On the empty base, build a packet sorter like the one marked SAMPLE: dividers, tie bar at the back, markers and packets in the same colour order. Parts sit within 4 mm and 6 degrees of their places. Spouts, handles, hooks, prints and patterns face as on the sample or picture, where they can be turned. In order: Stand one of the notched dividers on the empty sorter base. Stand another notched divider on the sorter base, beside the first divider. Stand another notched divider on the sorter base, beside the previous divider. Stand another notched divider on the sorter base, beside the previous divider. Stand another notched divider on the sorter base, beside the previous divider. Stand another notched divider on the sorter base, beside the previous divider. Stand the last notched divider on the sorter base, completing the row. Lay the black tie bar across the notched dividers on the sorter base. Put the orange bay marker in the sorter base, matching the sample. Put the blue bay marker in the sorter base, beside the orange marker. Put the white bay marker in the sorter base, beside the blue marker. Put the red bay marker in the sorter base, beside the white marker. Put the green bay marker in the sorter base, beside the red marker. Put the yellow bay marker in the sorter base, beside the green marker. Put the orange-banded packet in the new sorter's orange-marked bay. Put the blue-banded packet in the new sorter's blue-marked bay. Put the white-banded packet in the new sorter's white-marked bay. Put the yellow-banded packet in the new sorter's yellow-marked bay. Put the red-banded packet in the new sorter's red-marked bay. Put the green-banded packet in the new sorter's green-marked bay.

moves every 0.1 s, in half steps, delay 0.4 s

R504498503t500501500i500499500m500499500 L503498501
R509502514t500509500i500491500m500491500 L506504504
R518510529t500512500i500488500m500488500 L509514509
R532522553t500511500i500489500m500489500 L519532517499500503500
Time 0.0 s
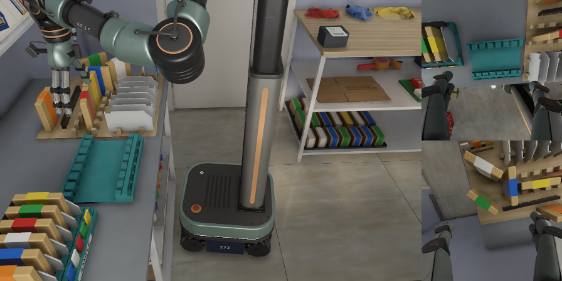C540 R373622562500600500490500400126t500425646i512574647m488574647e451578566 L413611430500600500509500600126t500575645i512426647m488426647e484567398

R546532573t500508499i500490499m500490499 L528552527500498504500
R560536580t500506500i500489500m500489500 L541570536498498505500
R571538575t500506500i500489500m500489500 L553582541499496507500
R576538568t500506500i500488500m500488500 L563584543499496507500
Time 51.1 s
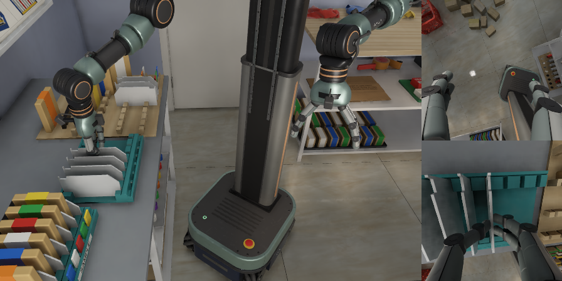C540 R414661434500599511496489599000t500492645i512508646m488508646e458576488 L570630409504598478409512539126t500575645i512426647m488426647e625560475

R500500504
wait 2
R502498504
hold
R501500502t500508497i500492497m500493497
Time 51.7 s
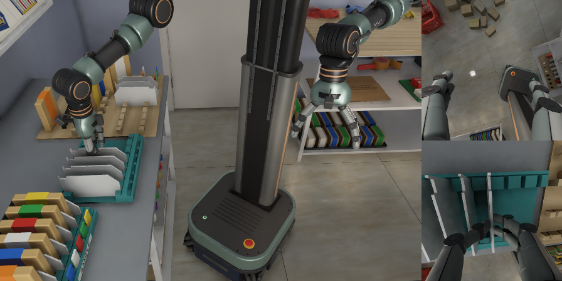C540 R414662434500599511496489599000t500492645i512508646m488508646e458577488 L570630409504598478409512539126t500575645i512426647m488426647e625560475

Rt500503499i500497499m500498499
Rt500499500i500501500m500501500
Rt500498500i500502500m500502500
Rt500497500i500503500m500503500
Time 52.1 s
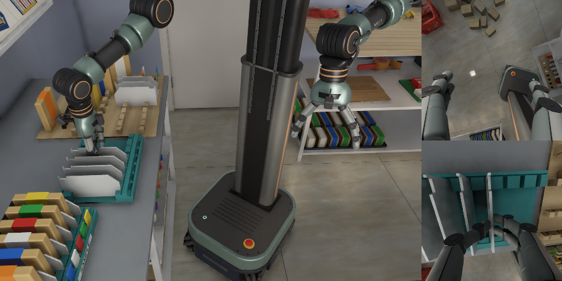C540 R414661435500599511496489599000t500491645i512508646m488508646e458577489 L570630409504598478409512539126t500575645i512426647m488426647e625560475

Rt500497500i500504500m500503500
Ri500503500
Rt500498500m500502500
Rt500498500i500501500m500502500
Ri500501500
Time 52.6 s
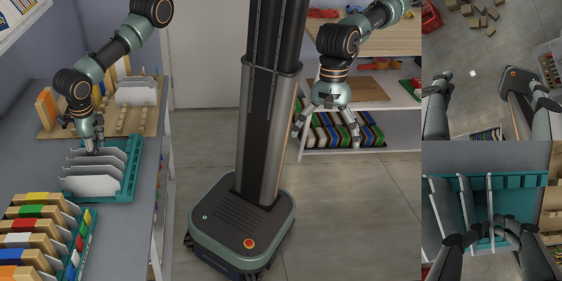C540 R414662435500599511496489599006t500488645i512511646m488511646e458577488 L570630409504598478409512539126t500575645i512426647m488426647e625560475

hold
Rt500499500
hold
hold
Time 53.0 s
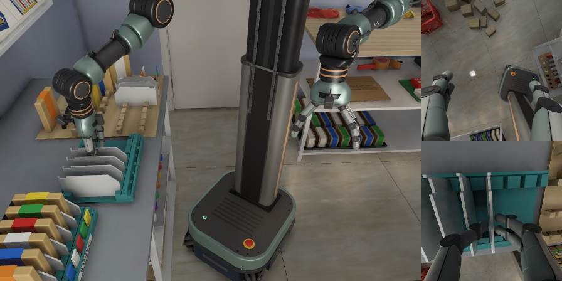C540 R414662435500599511496489599011t500485645i512513647m488514646e458577488 L570630409504598478409512539126t500575645i512426647m488426647e625560475

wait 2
R502474504
R501450506
R504438522
R507444543
R510464573
R511486594
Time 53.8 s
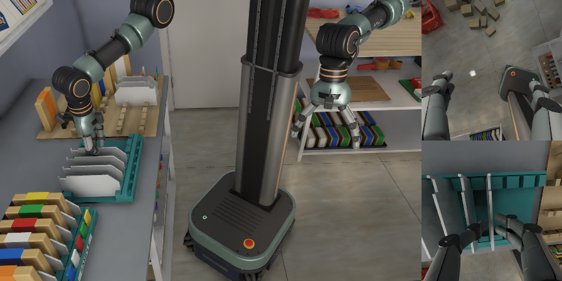C540 R414657435500599511496489599012t500485645i512514647m488514646e459578490 L570630409504598478409512539126t500575645i512426647m488426647e625560475

R515500610
R515504612
R516506614
R514506613
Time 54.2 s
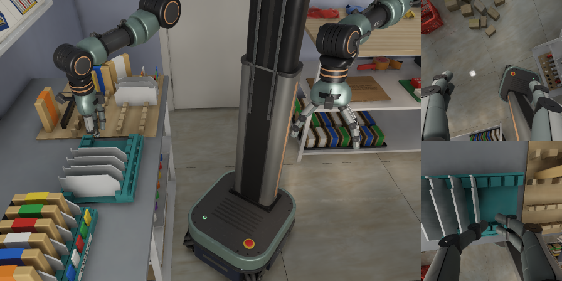C540 R416649448500599511496489599012t500485645i512514647m488514646e463582505 L570630409504598478409512539126t500575645i512426647m488426647e625560475

R515506615
R515506615
R515504615501498502500
R515504612
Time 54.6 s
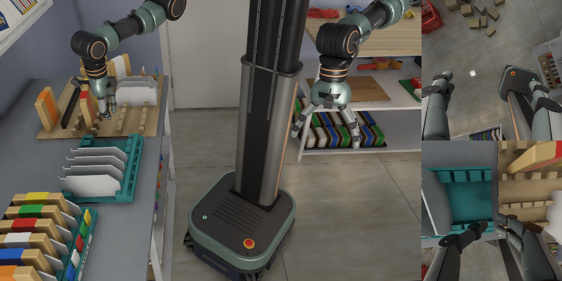C540 R419650471500599511496489599012t500485645i512514647m488514646e465582528 L570630409504598478409512539126t500575645i512426647m488426647e625560475

R516506614500500500500
R516506614
R514506609
R512508600
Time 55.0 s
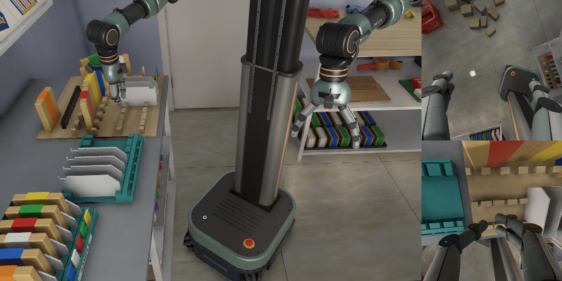C540 R422651494499599511495489599012t500485645i512514647m488514646e463573553 L570630409504598478409512539126t500575645i512426647m488426647e625560475

R510514573
R506520546
R503514521
hold
